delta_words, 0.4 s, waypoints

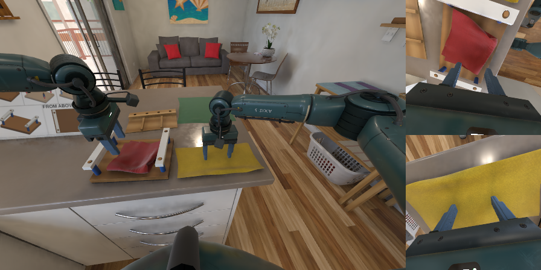R 54 405 373, 0 100 -1, -99 0 -12, 78. L -254 298 325, -2 99 15, 12 15 -98, 54. Base. Head -5 40. Camera 1329, 0 64 77, 100 0 0

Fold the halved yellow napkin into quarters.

R down 14 near 1 tipaway 0 L right 0 B500500500
